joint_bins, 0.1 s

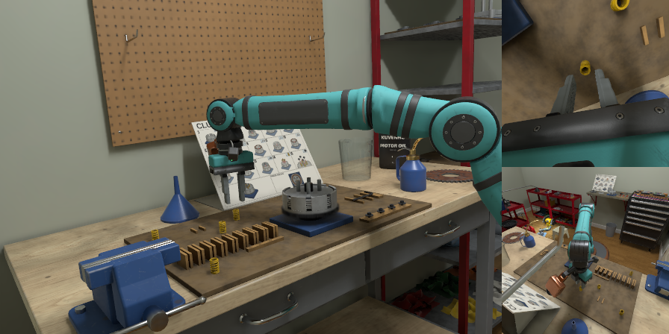R joints -20 27 63 0 90 40, 865 298 73, 0 0 -100, 34 94 0, 30. Camera 3 968 361, 75 -64 -19, -66 -75 -8

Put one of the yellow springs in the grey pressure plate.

128 128 131 128 125 128 70
